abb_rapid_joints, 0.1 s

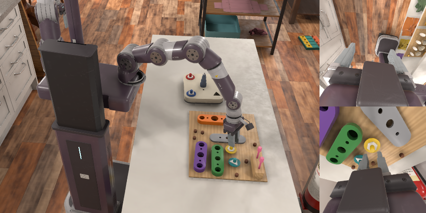R joints 101 64 -5 86 -7 26 -157, -54 -695 75, -9 -14 -99, 88 -47 -1, 27. L joints 24 19 15 91 0 55 -24, 435 353 288, 0 0 -100, 0 -100 0, 94. Torso joints 731. Base. Camera -1220 -594 1219, 75 16 -64, 22 -98 1
T_ROB_R: MoveAbsJ [101.4,64.2,-5.3,85.6,-7.1,26.5,-157.1], vmax, fine, tool0;
T_ROB_R: g_MoveTo 26.5;
T_ROB_L: MoveAbsJ [23.8,18.5,15.3,91.0,0.0,55.2,-23.8], vmax, fine, tool0;
T_ROB_L: g_MoveTo 94.0;
Set_torso [731.3];
Set_base [0.0,0.0,0.0];

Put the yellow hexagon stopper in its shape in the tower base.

T_ROB_R: MoveAbsJ [101.4,65.5,-4.7,85.1,-7.0,24.6,-157.0], vmax, fine, tool0;
Set_base [0.0,0.2,0.0];
